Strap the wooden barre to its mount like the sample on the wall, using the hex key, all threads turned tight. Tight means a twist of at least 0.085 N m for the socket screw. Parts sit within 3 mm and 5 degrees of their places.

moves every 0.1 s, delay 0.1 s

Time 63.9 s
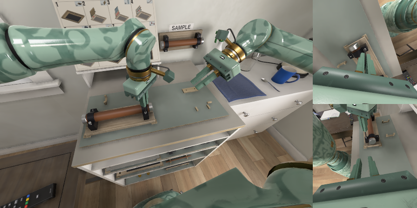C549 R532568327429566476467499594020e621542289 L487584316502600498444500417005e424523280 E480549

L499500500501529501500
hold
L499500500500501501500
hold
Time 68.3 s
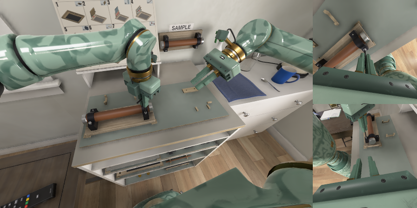C549 R532569327429566476467499594020e621542289 L487585315501600499572498431005e423528280 E480549

L499500500500555501500
L499500500500555501500
L499500500500555501500
L499500500500555501500
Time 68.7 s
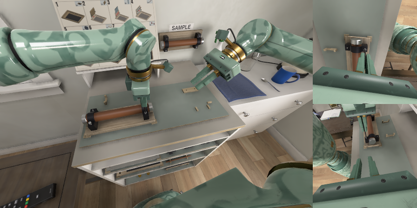C549 R532568327429566476467499594020e621542289 L487585316502600499497499400005e423525280 E480549

L499500500500555501500
L499500500500555501500
L500500500500551502500
L500500500500531502500
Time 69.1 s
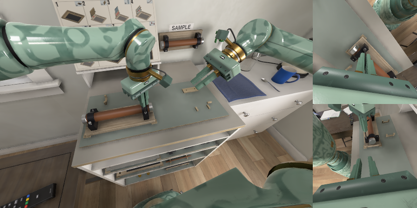C549 R532568327429566476467499594020e621542289 L487585316502600498431500428005e424521279 E480549

L499500500500511501500
hold
L499500500501500500500
hold
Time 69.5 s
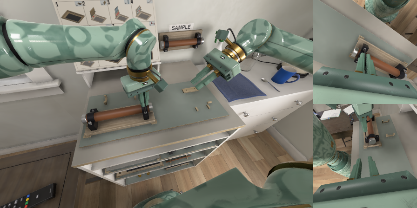C549 R532568327429566476467499594020e621542289 L487585316502600498413500450005e425520279 E480549

hold
L499496500
L499492500500497501500
L499493500500477500500e499501500
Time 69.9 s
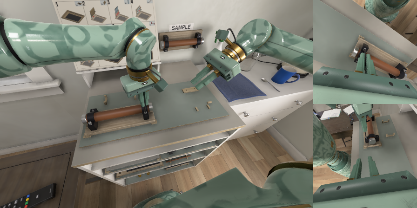C549 R532568327429566476467499594020e621542289 L487584316501600498414500450005e424520279 E480549

L500497499500456500500e498506501
L500499499500447500500
L501499499501445499500
L501500498501445499500
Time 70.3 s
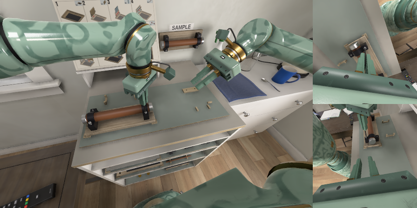C549 R532568327429566476467499594020e621542289 L487582316501600498461499408005e424521279 E480549

L500500498500445499500
L500499499500445499500
L500499500500445500500e500509502
L500500499500445500500
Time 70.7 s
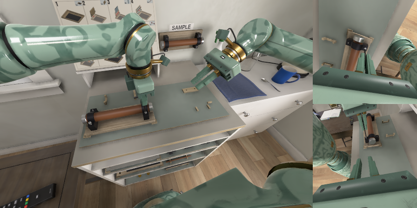C549 R532568327429566476467499594020e621542289 L487582315501600499533498406005e423523280 E480549

L500500499501445500500
L500500499501445500500
L500500499500445499500
L501499500500445499500
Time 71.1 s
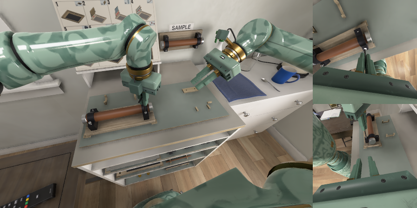C549 R532568327429566476467499594020e621542289 L487582315501600499596499471005e423527280 E480549

L500499500500445500500
L501499499500445500500e502512502
L501500499500445499500
L500500500500445499500
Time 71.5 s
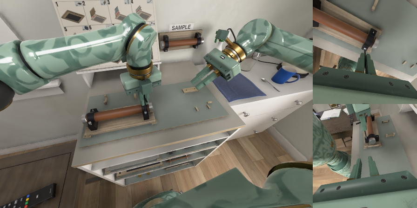C549 R532568327429566476467499594020e621542289 L487582315501600499585500552005e423532281 E480549

L500501500500445500500
L501501499500445500500
L501501499501448500500
L500504500500461500500
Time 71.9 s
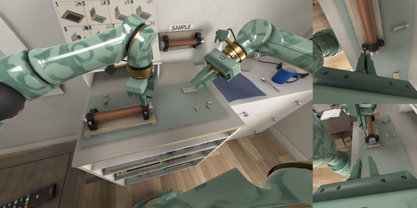C549 R532568327429566476467499594020e621542289 L487583316501600498529501596005e424537281 E480549

L500506500500477500500
L500504500500496500500
L500501499500513500500
L500500499500532500500e499497500
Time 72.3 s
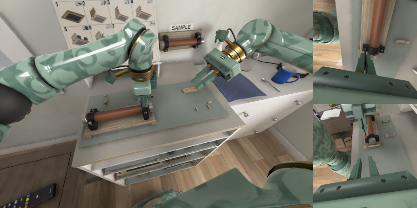C549 R532568327429566476467499594020e621542289 L487585316501600498495502600005e424540282 E480549

L499500499500548500500
L499500499500554501500
L500500499500555501500
L499500499500555501500
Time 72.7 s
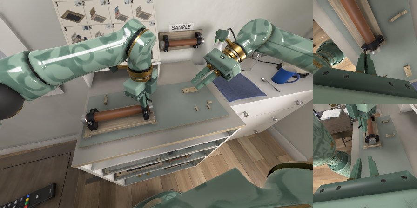C549 R532568327429566476467499594020e621542289 L487585315501600499561500579005e423537281 E480549

L499500499500555501500
L499500499500555501500
L499500499500555501500e500493499
L499500500500555501500
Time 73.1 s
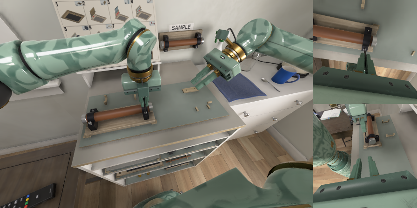C549 R532568327429566476467499594020e621542289 L487585315501600499600499507005e423531281 E480549

L499500500500555501500
L499500500500555501500
L499500500500555501500
L499500500500555501500
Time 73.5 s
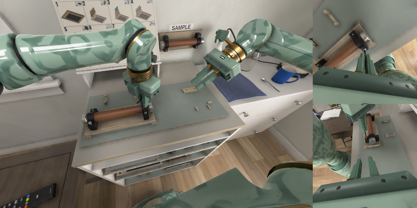C549 R532568327429566476467499594020e621542289 L487585315501600499572498431005e423527280 E480549

L499500500500552501500
L499500500500539501500
L499500500500525501500
L499500500500519501500e500501500
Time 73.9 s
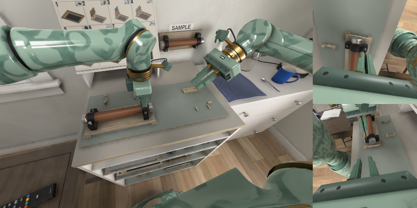C549 R532568327429566476467499594020e621542289 L487585316501600499513498401005e424524280 E480549

L499500500500518500500
L499500500500518500500
L499500500500521501500
L500500500501534501500
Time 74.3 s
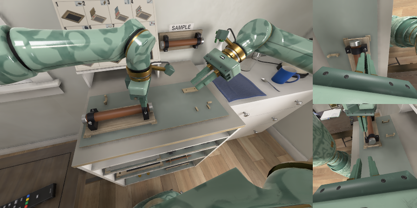C549 R532568327429566476467499594020e621542289 L487585316502600498484499401005e423524280 E480549

L499500500501547501500
L499500500500553501500
L499500500500551501500
L500500500500532501500
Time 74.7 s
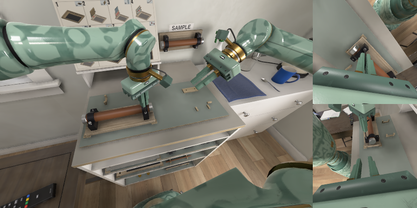C549 R532568327429566476467499594020e621542289 L487585316502600498424500435005e424521279 E480549

L499500500500511501500
hold
hold
L499496499501500501500
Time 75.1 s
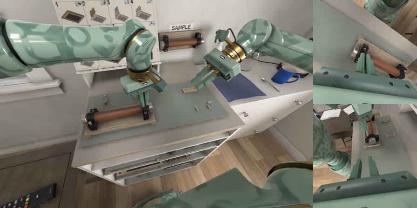C549 R532568327429566476467499594020e621542289 L487585316502600498413501450005e424520279 E480549

L499492499501497501500
L499492500500477500500
L500497499500456499500
L500500499500447500500e497508501
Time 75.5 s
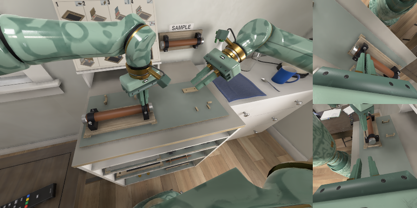C549 R532568327429566476467499594020e621542289 L486583316501600499428500431005e425519279 E480549

L500500499500445500500
L501499499501445499500
L501499499501445499500
L500499499500445499500
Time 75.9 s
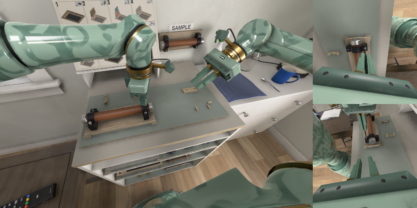C549 R532568327429566476467499594020e621542289 L487583316501600499502499400005e424522279 E480549

L499500499500445500500
L500500499500445500500
L501499499500445499500
L501499499501445499500e498513502
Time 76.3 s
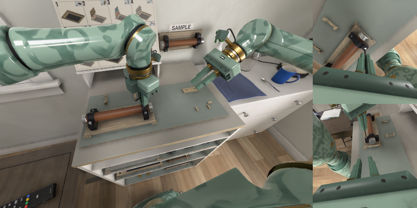C549 R532568327429566476467499594020e621542289 L487583315501600499576498435005e423525280 E480549

L500500499500445500500
L500500500500445500500
L501500500500445500500
L501499499500445499500
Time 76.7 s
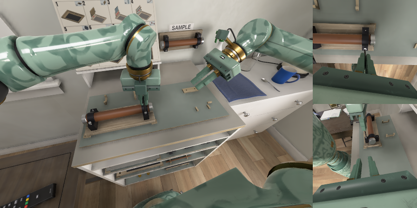C549 R532568327429566476467499594020e621542289 L487583315501600499599499513005e423529281 E480549

L500500499500445499500
L500500500500445500500
L500501500500445500500
L501500500500445500500
